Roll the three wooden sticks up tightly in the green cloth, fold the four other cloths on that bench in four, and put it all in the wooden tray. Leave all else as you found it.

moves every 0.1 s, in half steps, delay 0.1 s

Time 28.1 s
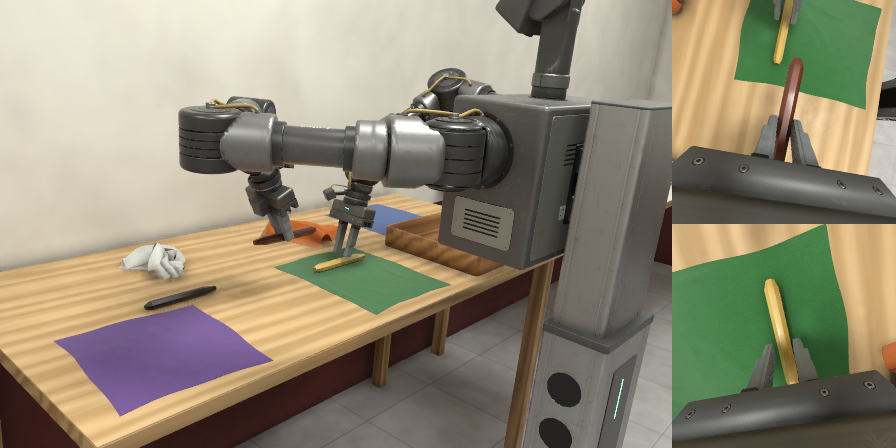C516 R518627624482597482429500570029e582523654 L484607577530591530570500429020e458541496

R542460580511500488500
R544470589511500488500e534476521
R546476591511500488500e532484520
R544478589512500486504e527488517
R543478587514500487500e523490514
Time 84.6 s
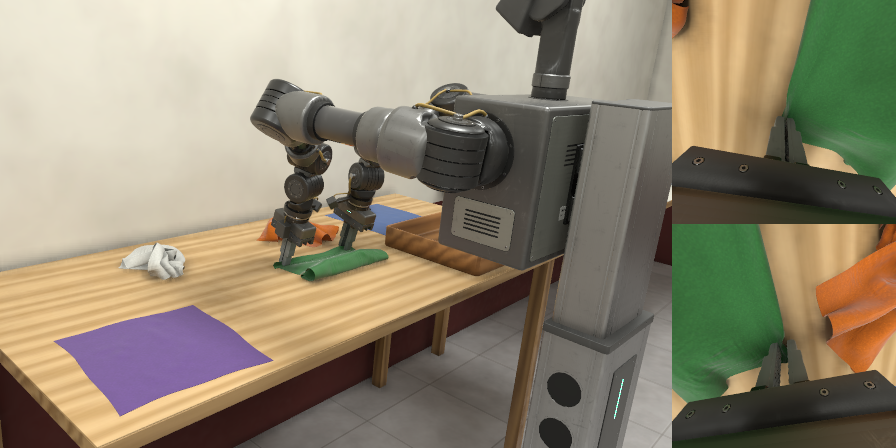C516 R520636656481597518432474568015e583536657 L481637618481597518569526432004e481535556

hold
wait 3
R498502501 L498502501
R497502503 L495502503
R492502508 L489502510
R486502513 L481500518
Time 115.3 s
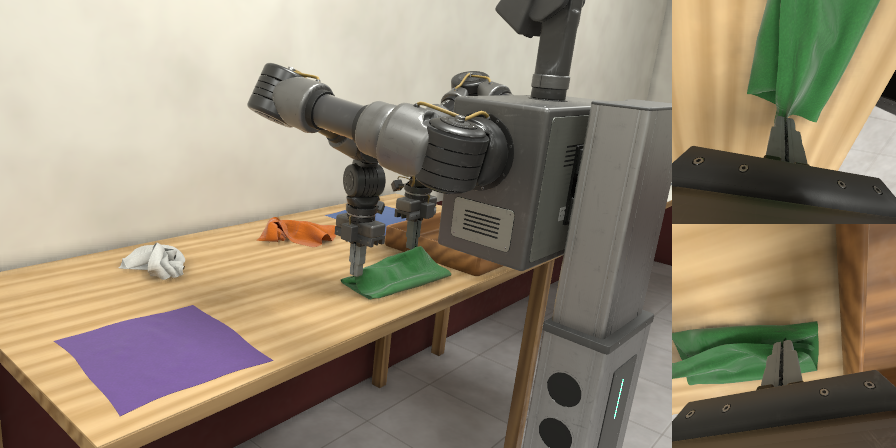C516 R562622622500600500570500571002e596526665 L525626579500600500571500430002e479527553

R536468470 L525478475499500498500
R539478466497500497500 L527482474497500497500
R541488460495500495500 L529488472495500495500
R543494459494500492500 L532494471493500494500
R542496461494500492500 L532496471493500494500
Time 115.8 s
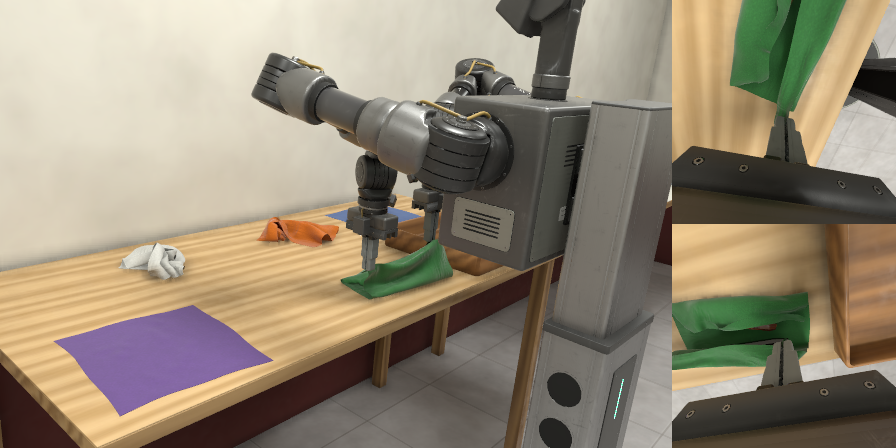C516 R571615614501600498570500571002e596519664 L532620573501600499571498430002e481523554

R540496462495500495500 L530498470493500494500
R538496464495498495500e486488488 L529498474495500495500
R530498468495498495500e480450471 L524498479497500495500
R525498475e477412451 L516498483497500495500
R516498483497500497500e474394430 L511498488
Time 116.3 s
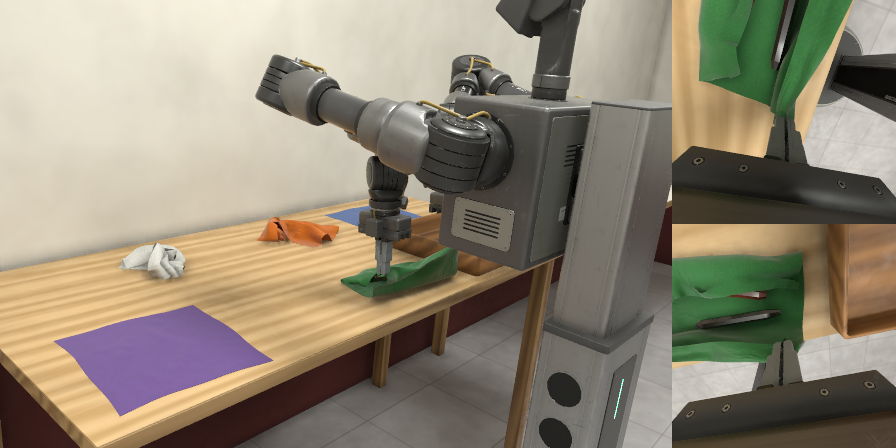C516 R582614604507600494570500572002e591510657 L539620566506600494571491430002e482524556

R510498492e477398424 L508498492
Re486434447
R501498502500502500500
hold
hold
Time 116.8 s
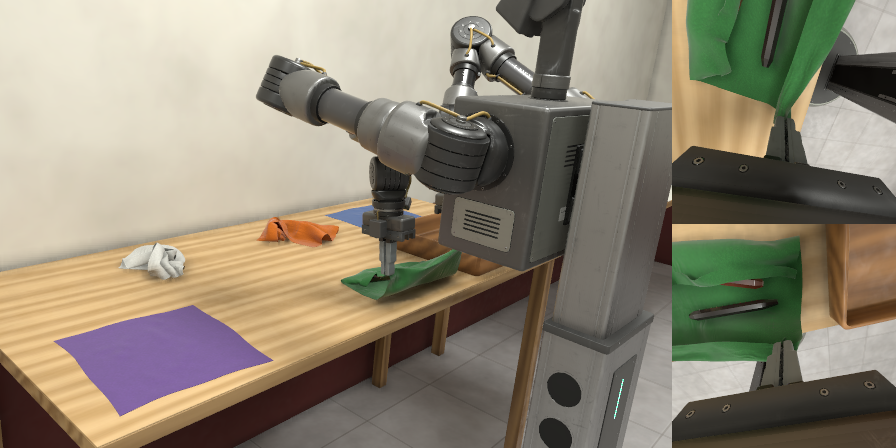C516 R584613603508599493570500571002e588496646 L541619564507599493571490430002e483524556

hold
hold
R503502495498500500500 L503502497498500500500
R508508492497500497500 L506506493497500497500
R516514485494500492500 L514510487493500494500
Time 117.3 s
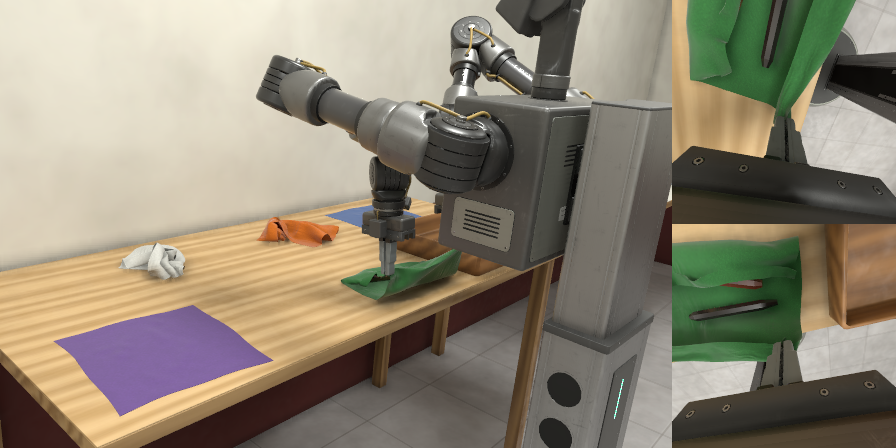C516 R584613603508599493570500571002e588496647 L541619564508599493571490430002e483524556

R522520479490500489500e494542523 L519514482492500492500
R527524474487500486500e499560537 L524518477488500489500
R532528471485500486500 L527522474489500487500
R533532473485500486500 L527524474489500487500
R529534472486500488500e495570521 L527526474488500489500
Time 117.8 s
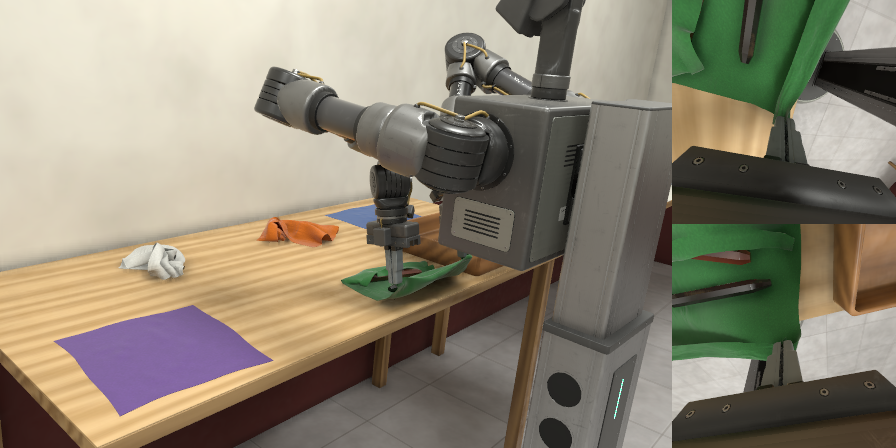C516 R591619597518597482570500571002e586510653 L546624559516597484569478431002e481532556

R527538476490500489500e496580526 L525530475488500489500
R523542481494500492500 L520532478490500491500
R518542484495500495500 L516532483494500492500
R516538485497500497500 L516530485495500495500
R513530489497500497500 L514524487495500495500e503522503
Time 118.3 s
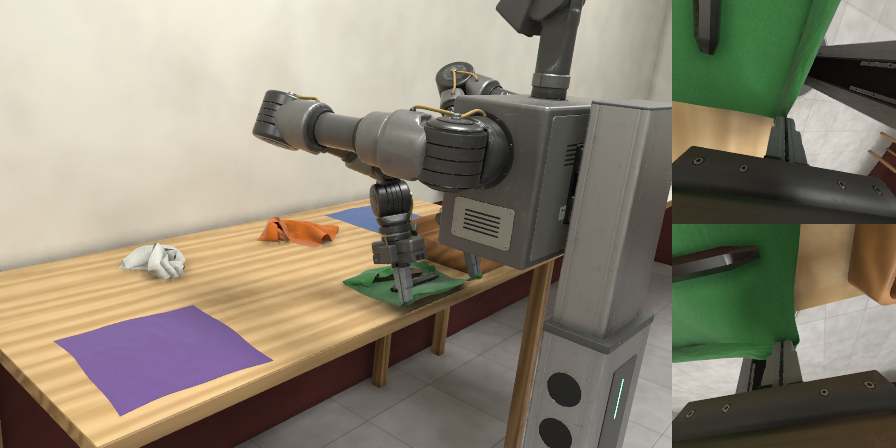C516 R596630591525594475570500571002e584527657 L552632554524594476567466434002e481543556

R511524490e502544509 L511518488495500495500e500518500
R508516494e507540512 L508512494
R505510495498500500500e508530508 L503508495
Re505514503 L500502498
R500502498500500498528 L500502498500500500528
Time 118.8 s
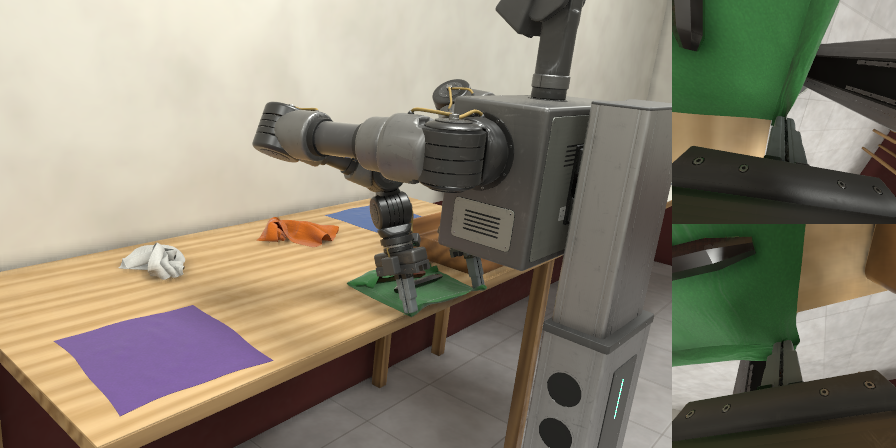C516 R598634590526593474570500571002e585535659 L554635552527593474566463435002e481546556

R500500500
R500500500500500500500 L500500500
hold
hold
hold
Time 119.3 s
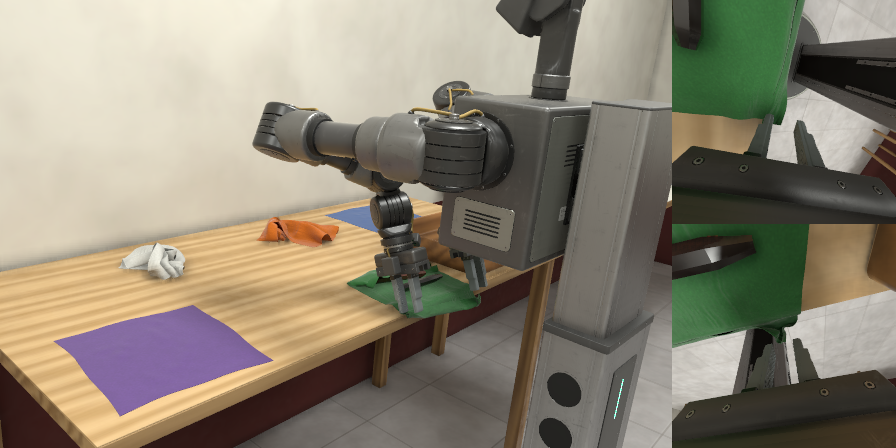C516 R598634589527593474570500571030e585535659 L554635552526593474566463435029e481546556

hold
hold
hold
R500492502 L500496500
R500482502500500500503 L498490500500500500503
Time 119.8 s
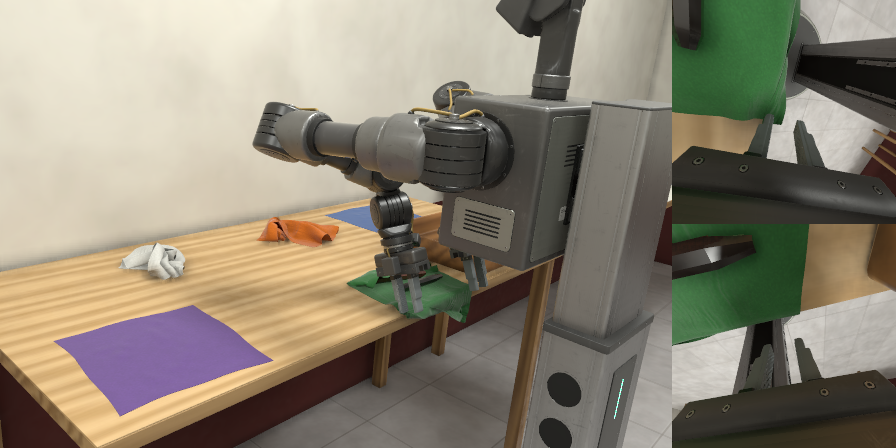C516 R598634589527593474570500571030e585535659 L554635552527593474566463435029e481546556

R499462504 L498476500
R499448506500498500504 L496464499500500500504
R491438518503490505500 L496454499
R482440533504482509500 L491452502501500502500
R473452543505474514500 L481454510503500505500
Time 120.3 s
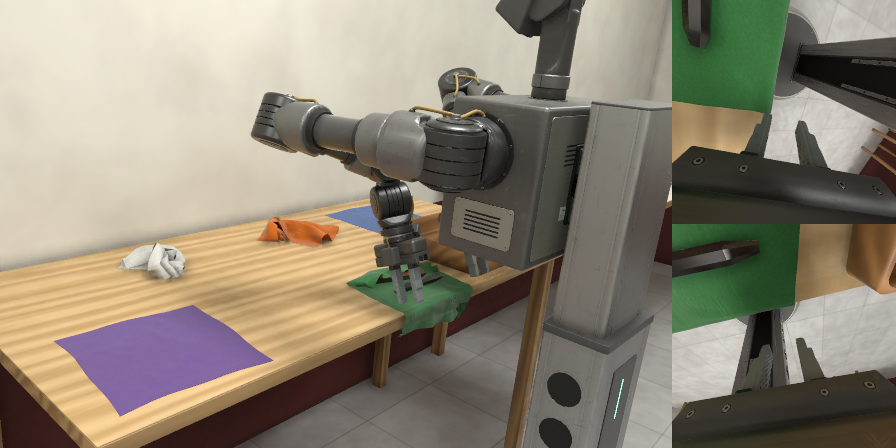C516 R598625591526593475568500573034e588525659 L553629552527593474566463435034e480540555

R467466550506470516500 L471462520506500508500
R464474553506468518500e528452503 L462470528510500511500
R464476553506466518500e530456503 L458476529512500511500
R464476555507466520500e534462506 L456478530512500511500
R466476554508466518500e535468509 L456478530512500511500
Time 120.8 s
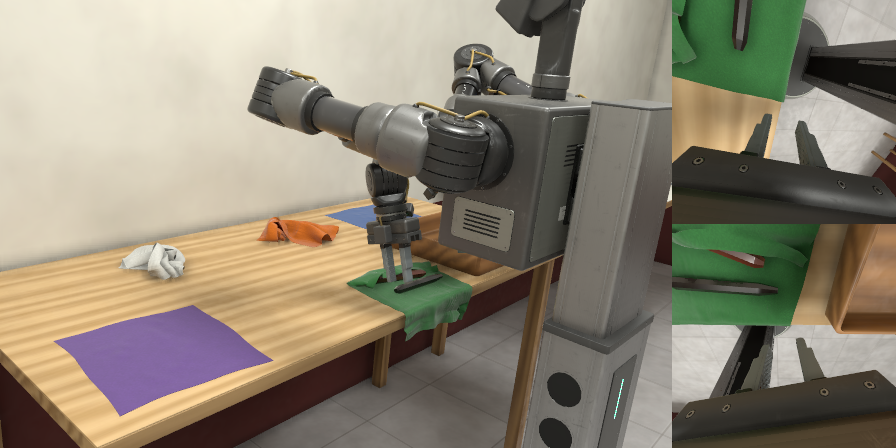C516 R590615604518597485547505588034e595510660 L546619557520596480568472433034e479528552

R469480550506466516500e531476508 L455478532513500514500
R473488543505464514500e525486508 L457480533513500514500
R476494537505464514500 L457480533511500513500
R482500533506462510500 L455480532512500511500
R485504529504462507500 L454486530512500511500
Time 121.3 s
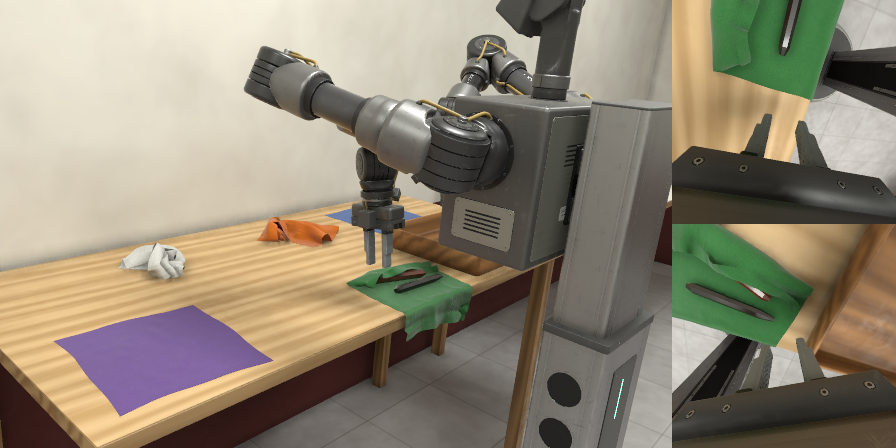C516 R582611615507600494517505598034e603505662 L534614565509599491570487430034e478519548

R486506525504462507500 L450492527510500511500
R488506524504464507500 L453500525506500508500e492490484
R488506524502468507500 L457504524507500506500
R491504520503474505500 L464504520505500505500
R492504515503478503500 L474502514
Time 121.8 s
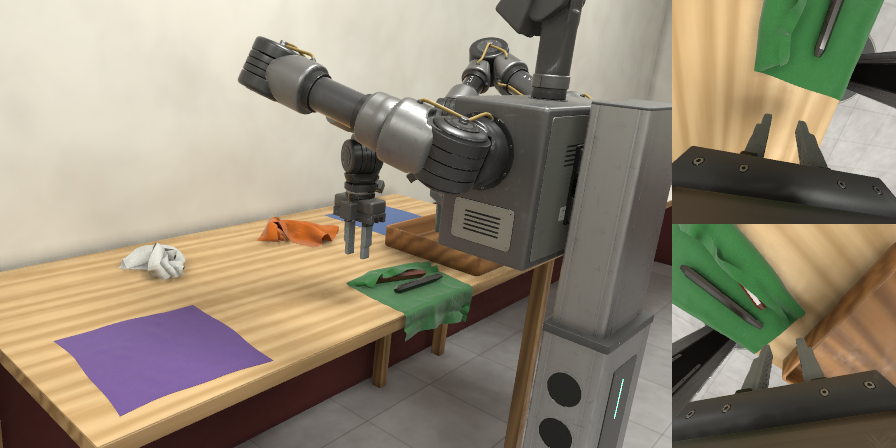C516 R578612623502600499483502599034e606507665 L522613572502600499571498430034e475516543

R496502509501484502500 L481502510501500502500
R497502505 L488502505
R499500504500496500500
L500500500502500500500
hold
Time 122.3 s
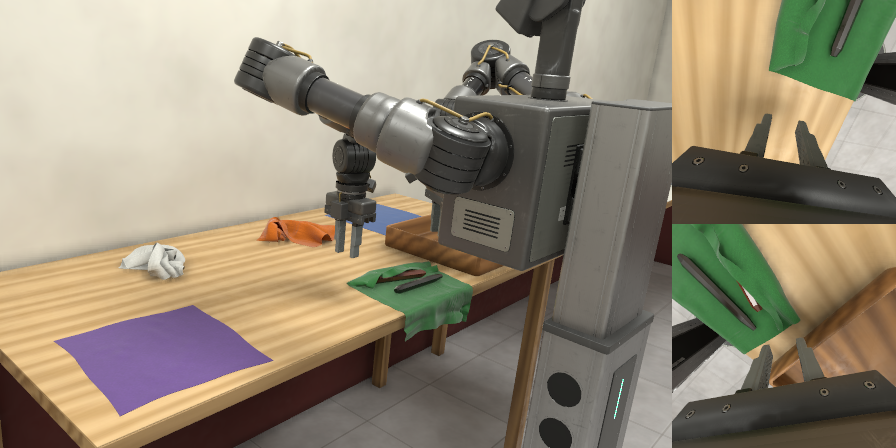C516 R577613625500600500473500596034e606508665 L518613574500600500571499430034e474516542

hold
hold
R499504498 L503502503
R497508497500496502500 L507508506
R495518495500490500500e484510496 L512518509
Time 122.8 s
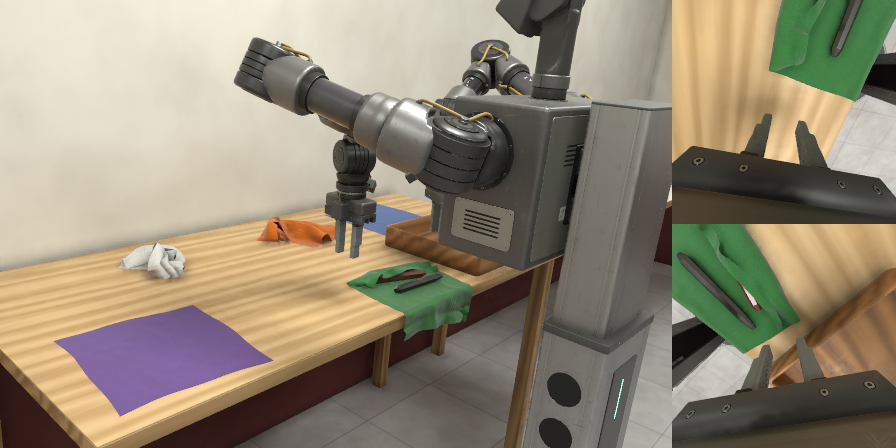C516 R577613625500600500473500596034e606508665 L518613574500600500571500430034e474516542

R494526492500486500500 L519528513
R488532489500482500500 L525534516
R486534488500480500500 L528536519
R488536489500480500500 L528538519
R490534489500482500500 L527536517
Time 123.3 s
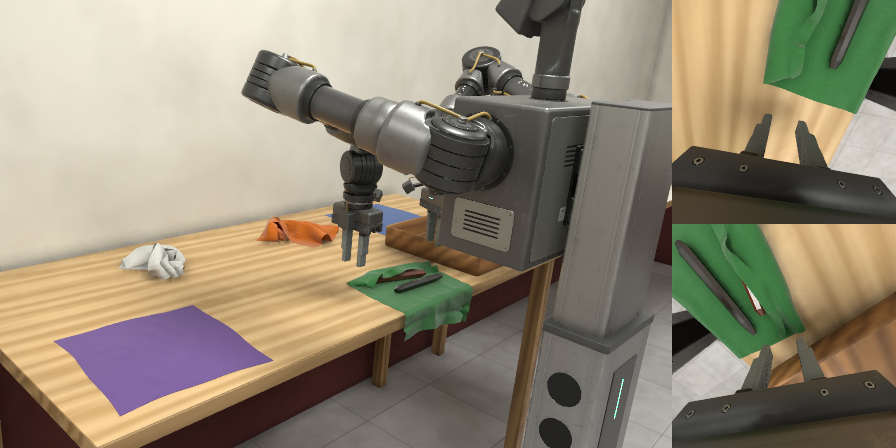C516 R575620623500600500461500592034e600513664 L523620577500600500571500430034e478522549

R492528492500486502500 L521528513
R494520492500488502500 L518522511
R495514495500492500500 L511514507
R497508497 L507510504
R499504498500498500500
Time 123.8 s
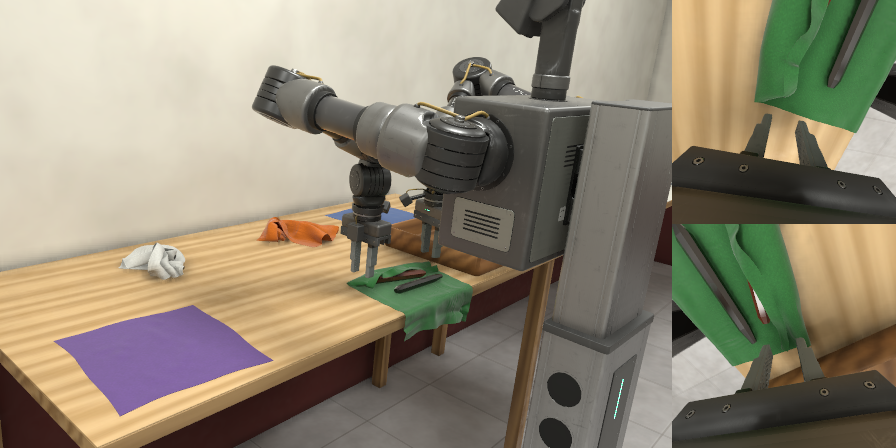C516 R573626621500600500450500587034e596520664 L528627581500600500571500430034e481529555

hold
hold
hold
R502502500 L503502503
R503504503500500500497 L505504505
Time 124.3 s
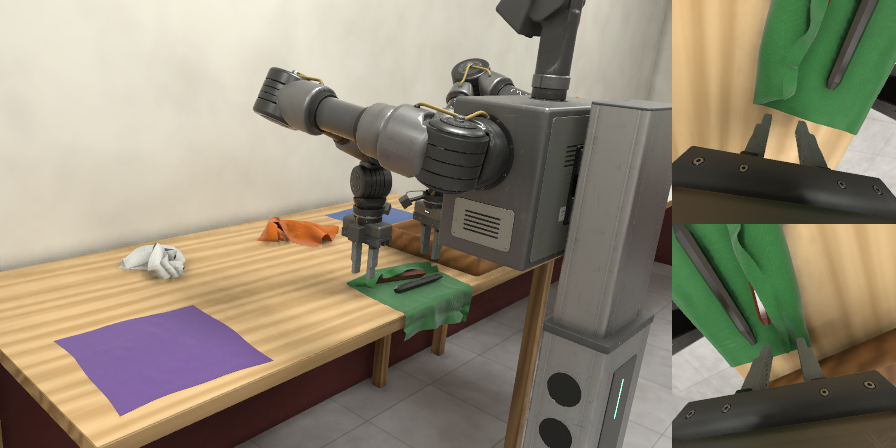C516 R573627620500600500449500586034e596520664 L529627581500600500571500430034e481529556

R509510504 L510506509
R513514505 L513510514
R514522503 L517516516e520508521
R510526502 L517520516
R506528501 L510524511
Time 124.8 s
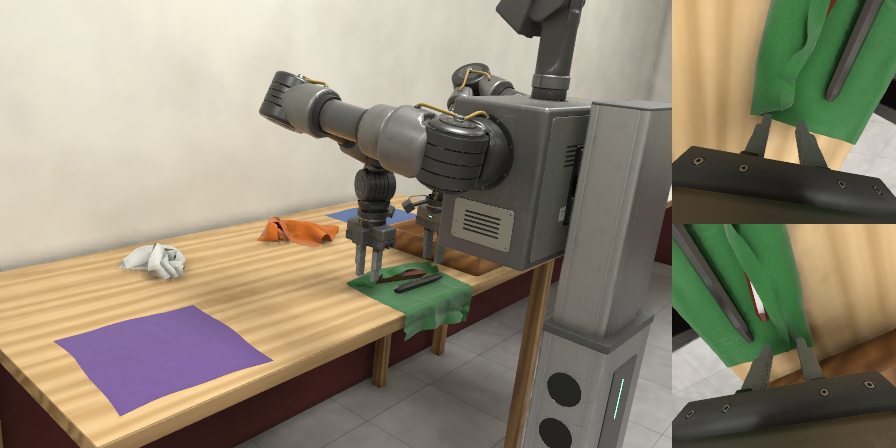C516 R575630621500600500449500586034e597523665 L532630584500600500571500430034e484531559

R501526502500500500497 L503526503
R500522500 L500524498
R498516500 L500518500
R500512498e500524502 L500512500
R500508500e505524505 L500506500
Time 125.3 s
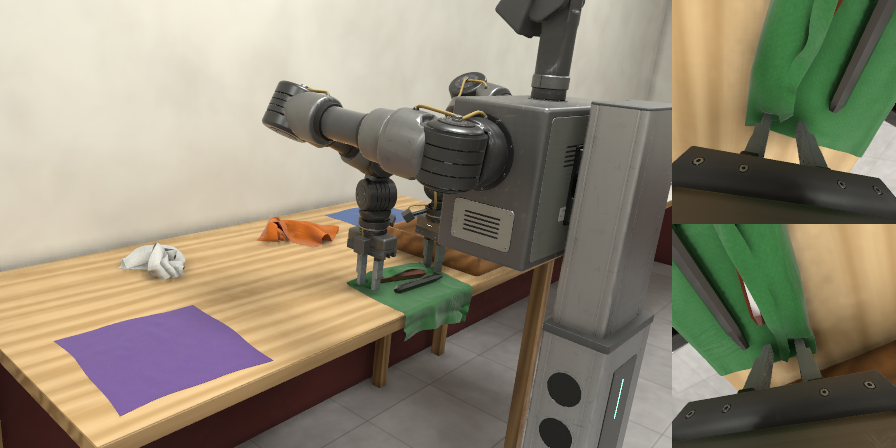C516 R575636621500600500449500586030e596530666 L532636585500600500571500430034e486536561

Re507518506
L500502500
hold
R500500500500500500493 L500500500500500500489
hold
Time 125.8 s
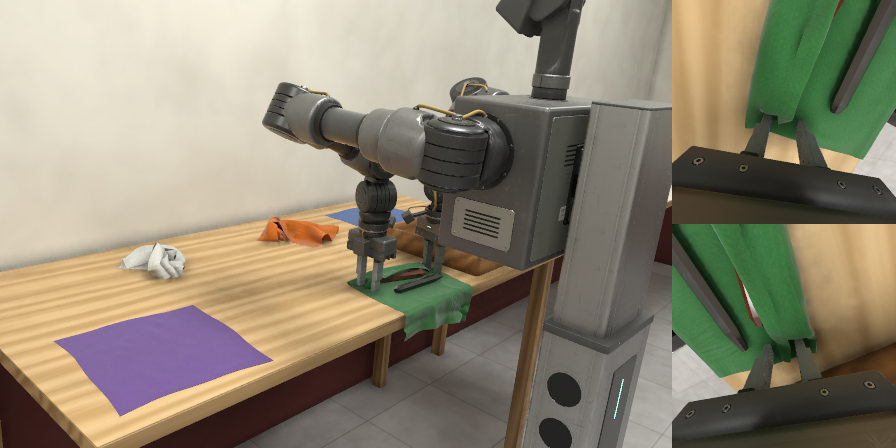C516 R575637622500600500449500586030e597532667 L532636585500600500571500430034e486537561

hold
hold
R500500498500500500493 L500500500500500500493
hold
hold
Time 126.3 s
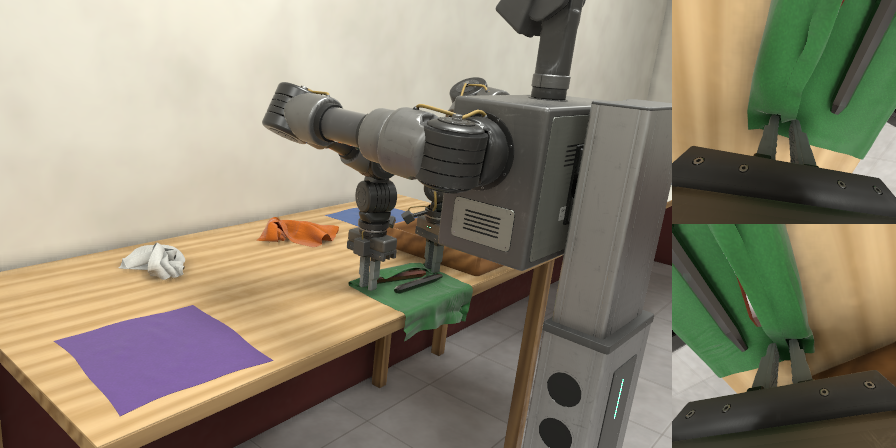C516 R575637621500600500449500586016e597532667 L532636585500600500571500430016e486536561

R500500500500500500492 L500500498500500500492
hold
L500500500500500500503
hold
R500500500500500500495 L500500500500500500495
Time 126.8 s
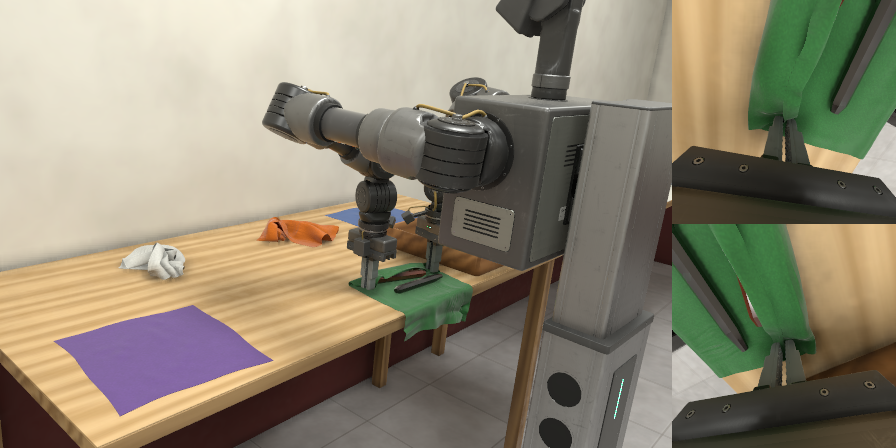C516 R575637621500600500449500586007e597532667 L532636585500600500571500430006e486537561

hold
hold
hold
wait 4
R500498502 L500496502
R500494502 L498492501
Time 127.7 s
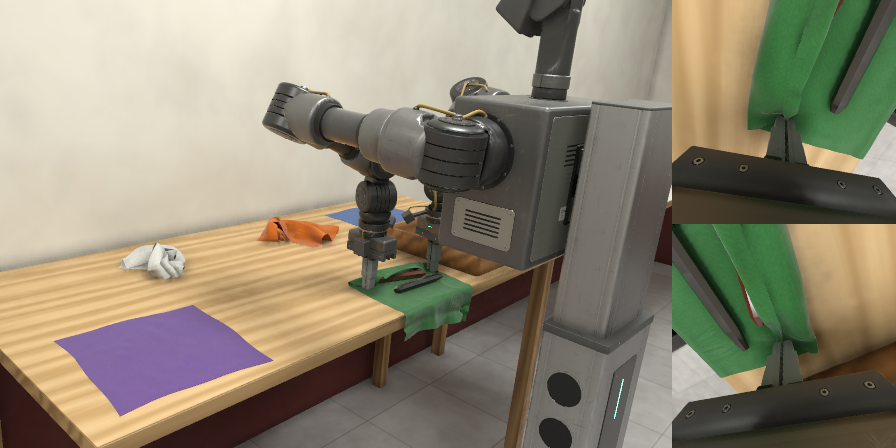C516 R576636621500600500449500586002e597532667 L533636585500600500571500430001e486537561

R497486503 L495484503
R497476503 L491476504
R495468505 L488470505
R492466508 L486470507
R486472515 L481474512
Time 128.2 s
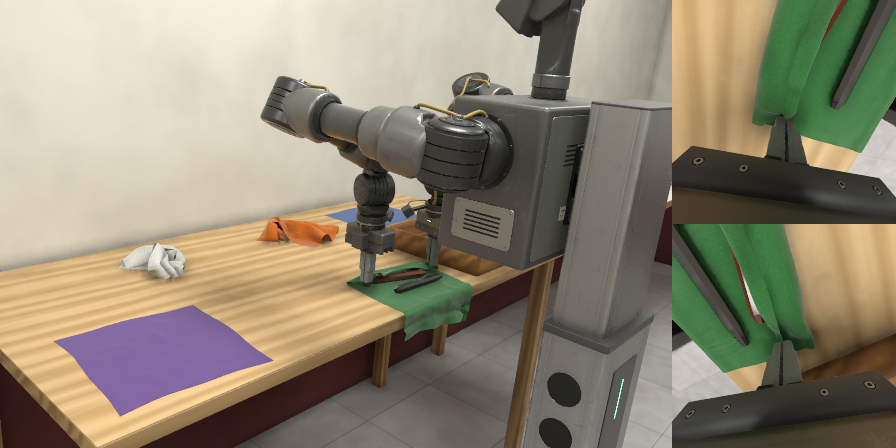C516 R575631622500600500449500586002e599527667 L531631586500600500571500430001e484532559

R482480522 L475480519
R477484527 L472484520
R477486527 L472486522
R477492527 L472490522
R477496527502498500500 L472494522
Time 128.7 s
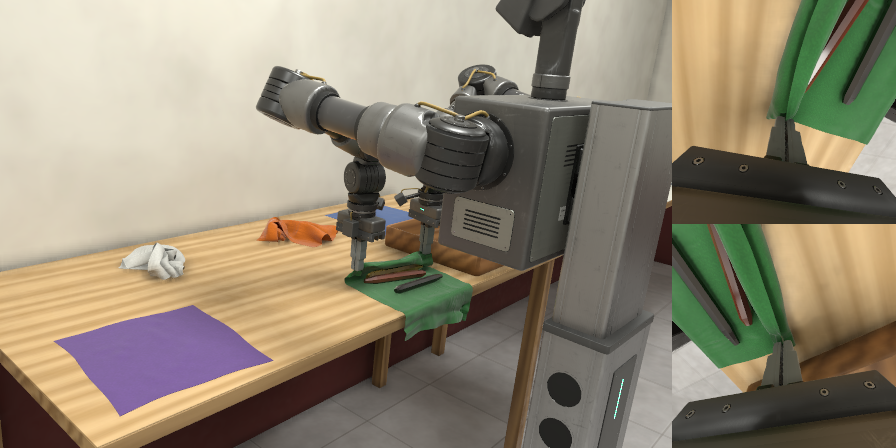C516 R570626628500600500449500586002e602523668 L524627591500600500571500430001e482528557

R477504527502496500500 L472504522
R477512525500494500500 L474512522e503500503
R478518523500494500500e496508499 L474518521e501506504
R478520523500494500500 L476518521
R480520524500492500500 L476520521
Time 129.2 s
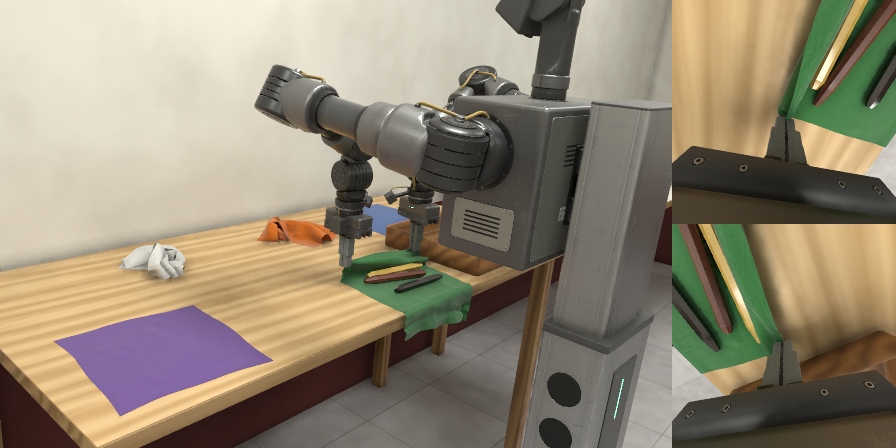C516 R564628634500600500446500584002e602524668 L518628596500600500571500430001e482528557

R480522524500492500500 L476520521
R480520522500492500500 L477520519
R481518520502494500500 L480520516
R484514515502496500500 L483516512
R489512510500496500500 L487512509
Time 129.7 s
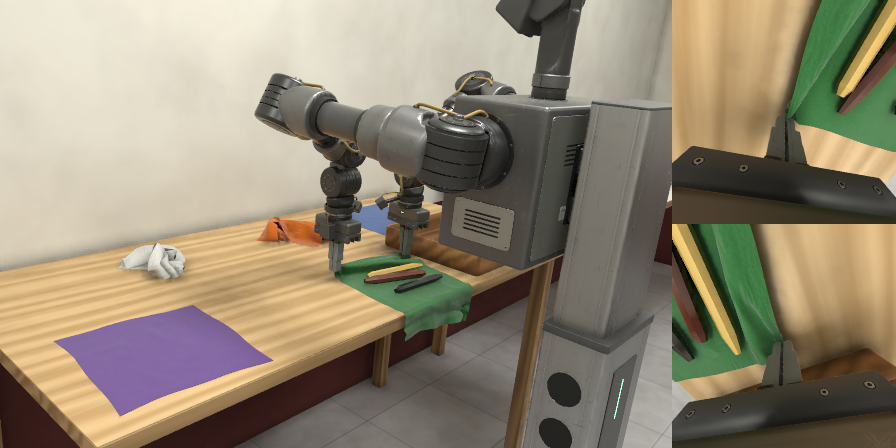C516 R559633640500600500441500581002e600528668 L512633601500600500571500430001e482533557

R492508506 L490508506
R497506505500498500500 L495506503
hold
R500500500
hold
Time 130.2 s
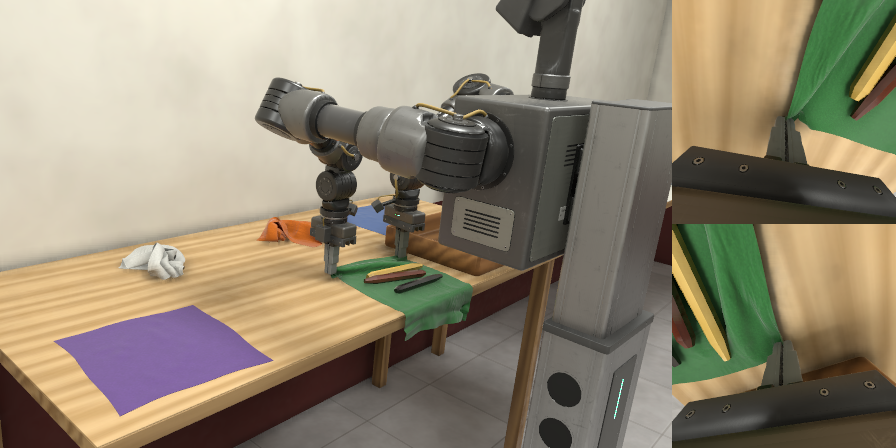C516 R557635641500600500439500579002e599530668 L510635602500600500571500430001e482534558

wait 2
R497500503 L498500501
R494500507 L493500504
R489500512500498500500 L487500509
R484500515500496500500 L483500512
R479502520500494500500 L478500515
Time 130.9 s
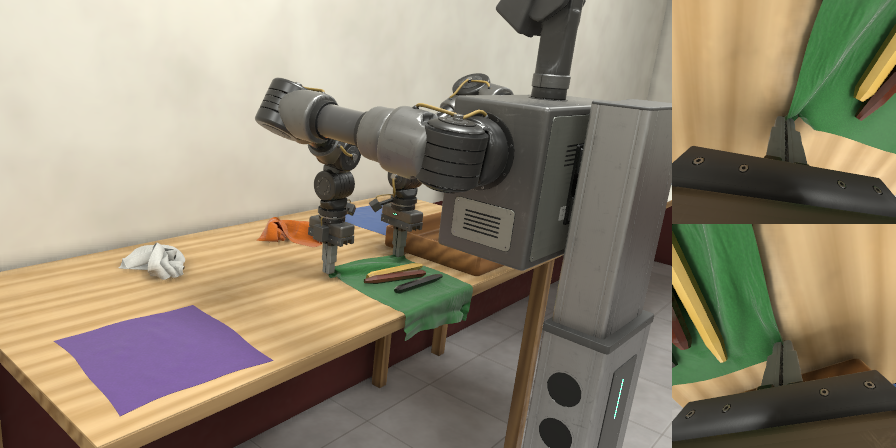C516 R555635643500600500438500579002e599530667 L509635604500600500571500430001e482535558

R474502522 L475502519
R473502524502496500500 L472502520
R472500524502494500500 L472502520
R473500524500494500500 L473500518
R472500524500494500500 L473500518
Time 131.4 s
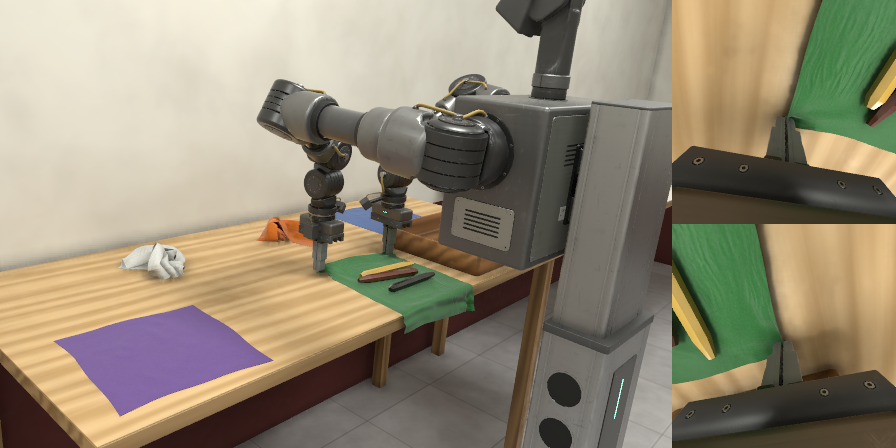C516 R548636649500600500435500576002e596530666 L503636608500600500571500430001e483535559

R473502524 L472500520
R472502524502496500500 L472502520
R472500524500496500500 L472500520
R472500524500496500500 L473500518
R472500522 L471500520e512496511
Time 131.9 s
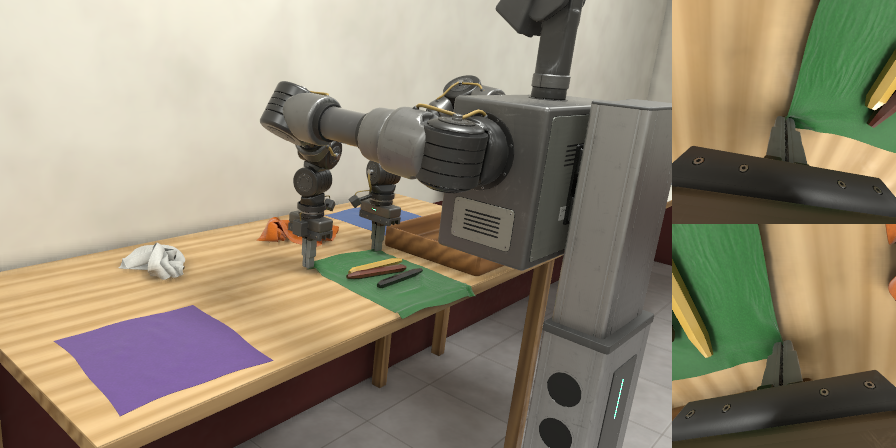C516 R540636655500600499432500573002e591532663 L495636614500600500571500430001e485536561

R472500522502496500500 L471500520
R472500524e484514490 L472498520
R472500524502496500500e484518490 L473500518
R474502522e479514485 L473500518
R476500521500498500500e481510485 L475500517
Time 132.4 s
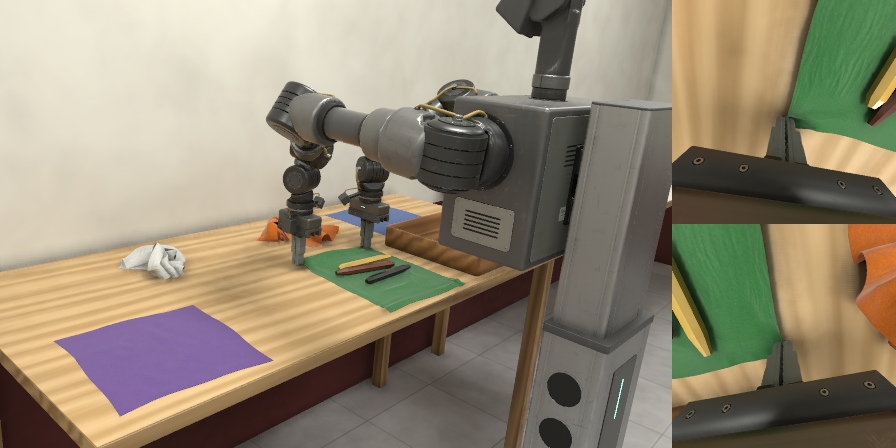C516 R534636660499600500430500571002e588534661 L489636618500600500571500430001e488537563

R482500516500498500500e484506488 L480500514
R485500513 L485500511
R489500510502498500500 L490498508
R494502507 L493502502
L496500501
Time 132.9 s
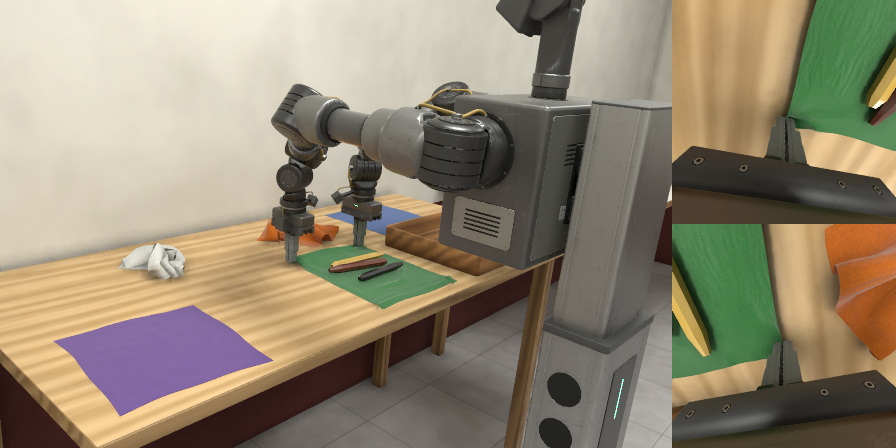C516 R530636663499600500429500570002e584536658 L485636621500600500571500430001e490538565

R500500502500500498500
hold
hold
hold
R502500500500500500514 L500500500500500500515
hold
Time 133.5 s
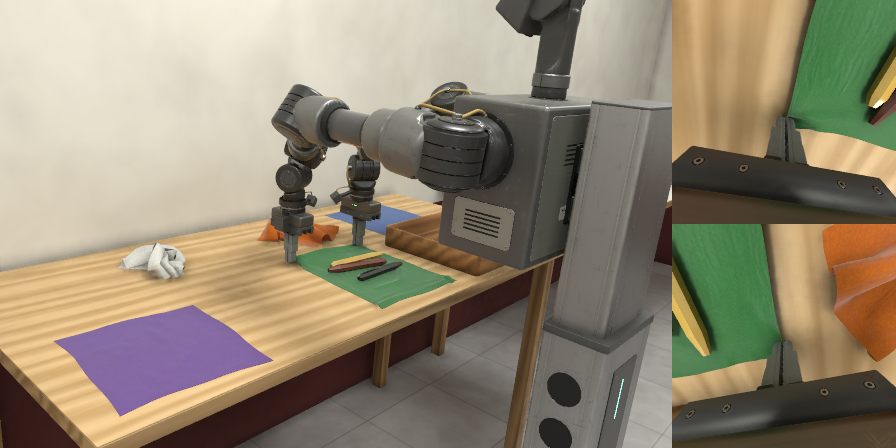C516 R529636663500600500429500570002e583536657 L485636621500600500571500430001e490538566

hold
hold
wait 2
R500496500 L500496500
R500492500500500500503 L500490500
R500482498500500500508 L497478497500500500508
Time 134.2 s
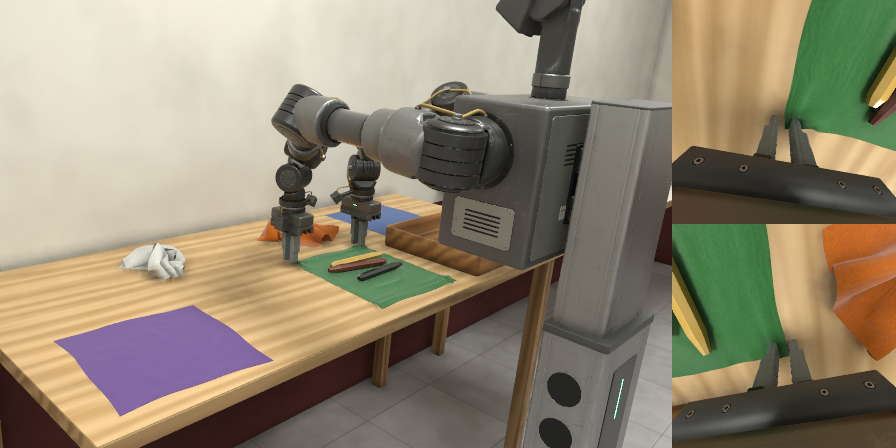C516 R529636664500600500429500570016e583535657 L485636621500600500571500430016e490538565

R503468497 L493466494
R505460489500500500503 L487458486500500500510
R506460475 L478460472
R508464461 L471464460
R511468453 L466470453
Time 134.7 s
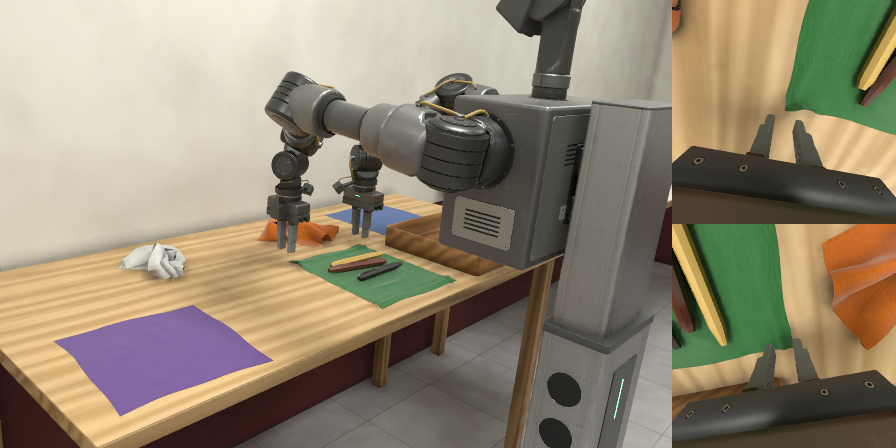C516 R530628660500600500429500570025e585530658 L481627617500600500571500430026e487532562

R512472449 L466472453500500500504
R512474449 L466472453
R515476448500500500503 L466472453
R515480448 L466472453
R511488447 L468474455
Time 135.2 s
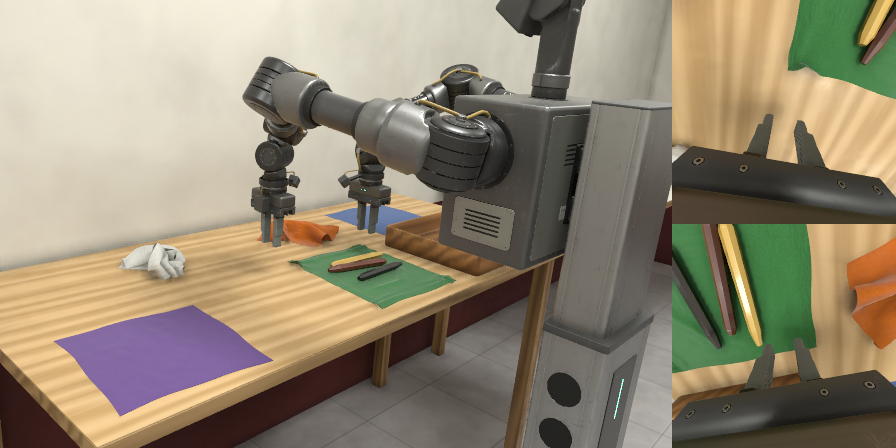C516 R534621648500600500429499570028e587524659 L473620605500600500571500430030e478525550

R506500450 L471476458
R505508456 L474480463500500500503e484476465
R504510466 L478482470
R504508476 L485488478
R502506484 L489490485
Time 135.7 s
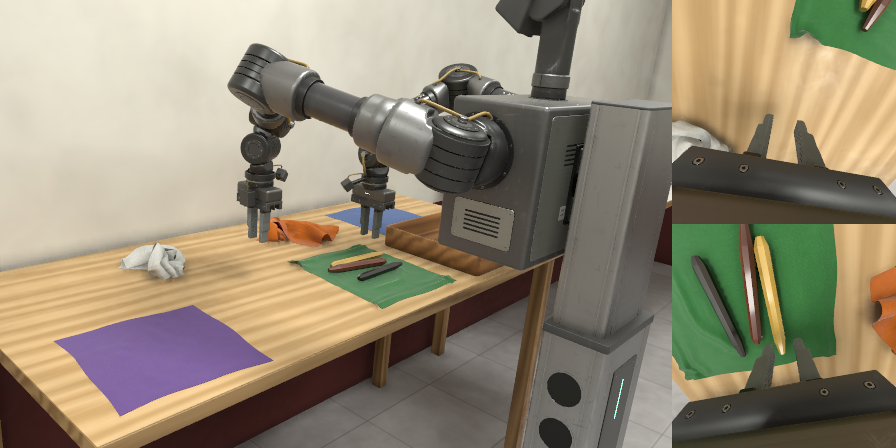C516 R535622637500600500429500570028e586524658 L466615596500600501571501430033e472520540

R500504492
L499498498
hold
hold
R500504498
R499508498500502500497
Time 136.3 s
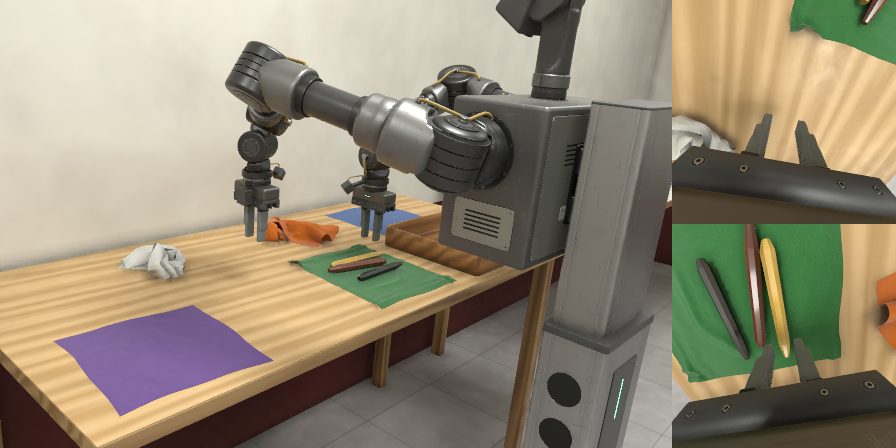C516 R535622635500600500429500570028e585525657 L465614595500600501571500430033e471519538

R497518495500504500500
R495526495500506500500
R496534493500508500500
R496536493
R497536495500504500500
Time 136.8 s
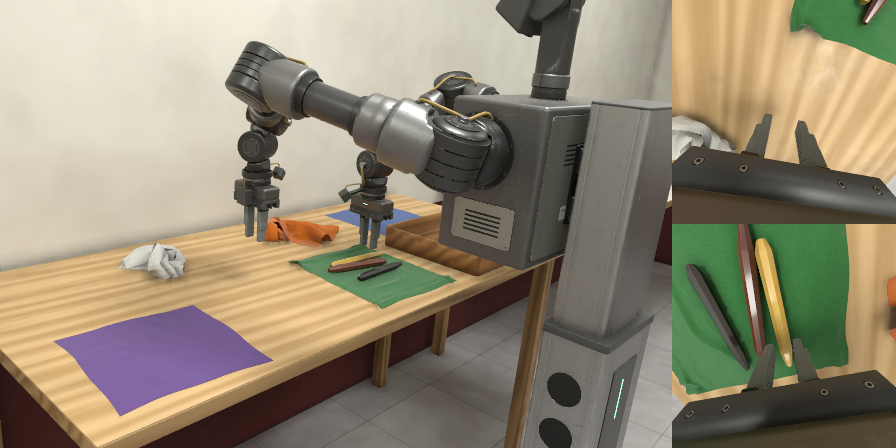C516 R534628634500600500432500573025e583529656 L465614595500600501571500430033e471519538

R499534498
R500528498
R500524500
R500516500
R500510500
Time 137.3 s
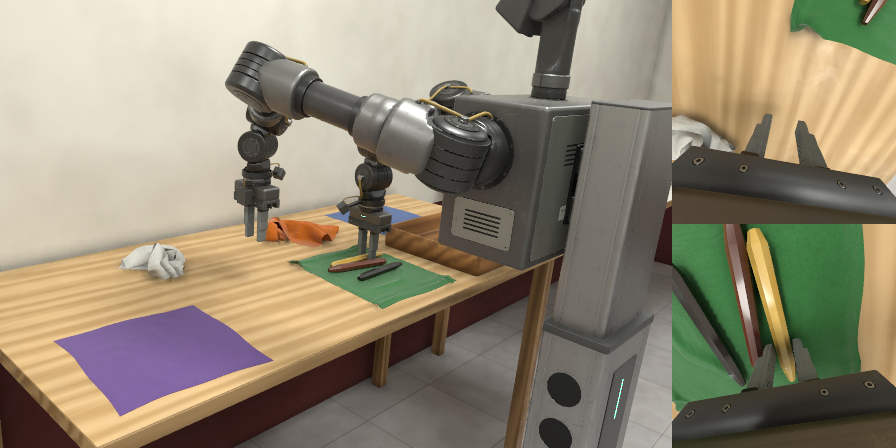C516 R534636634500600500433500574025e582535656 L465614595500600501571500430033e471519538

hold
hold
R500498500500500500495
hold
R500500500500500500495
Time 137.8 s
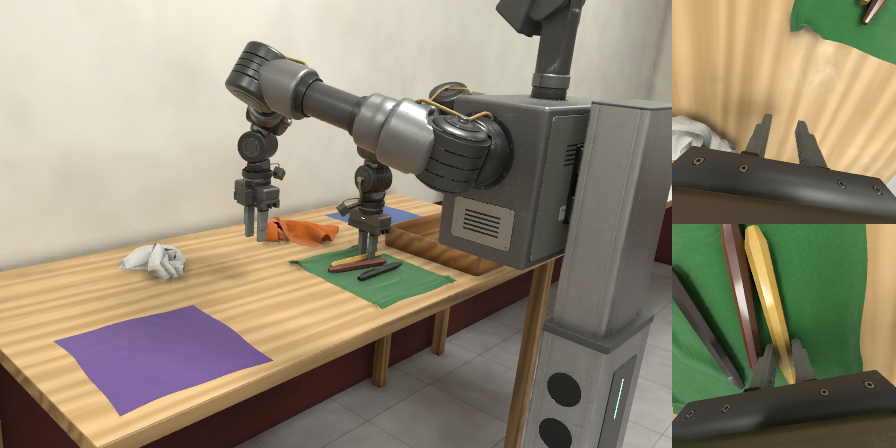C516 R534637634500600500433500574021e581536656 L465614595500600501571500430033e471519538

hold
R502500499500500500495
hold
R500500500
R498498500
R496496499
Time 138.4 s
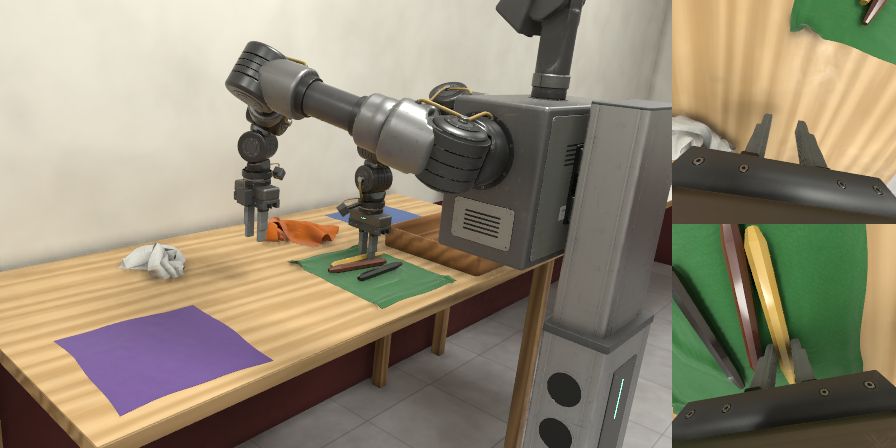C516 R534637634500600500433500574021e582536656 L465614595500600501571500430033e471519538

R494494501
R489494502
R484496500
R482498500500498500500
R482500498
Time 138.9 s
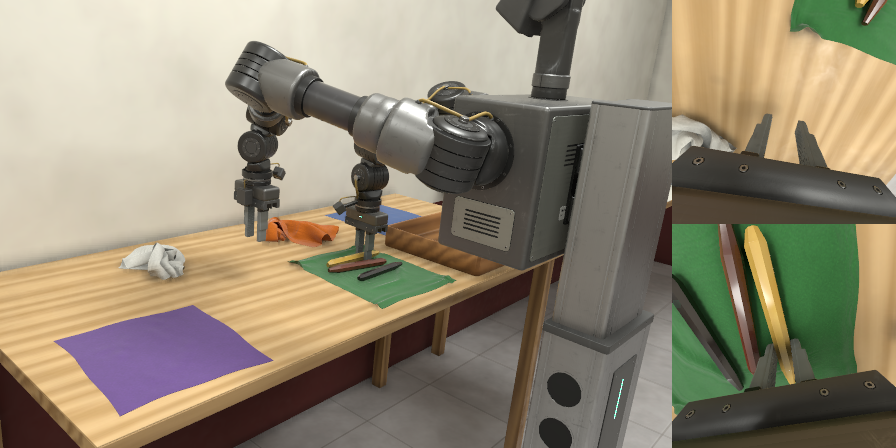C516 R531636634500600500433500574021e580535654 L465614595500600501571500430033e471519538

R484502498
R488502499
R490502500
R494502499
R498504500500498500510
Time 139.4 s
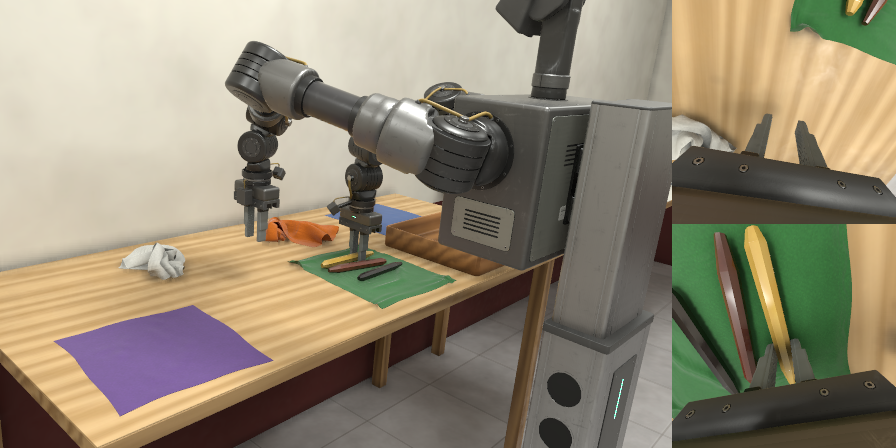C516 R528636633500600500432500574021e577536652 L465614595500600501571500430033e471519538

R500502500500498500505
hold
hold
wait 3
R500496500
R498492500
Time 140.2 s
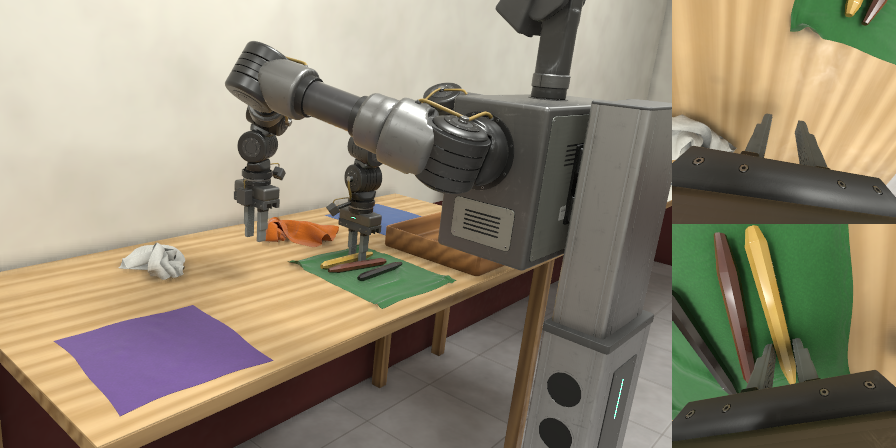C516 R528637633500600500432500573026e577536652 L465614595500600501571500430033e471519538

R498484500
R499478498500500500504
R499472496
R499472494500500500525
R498478483
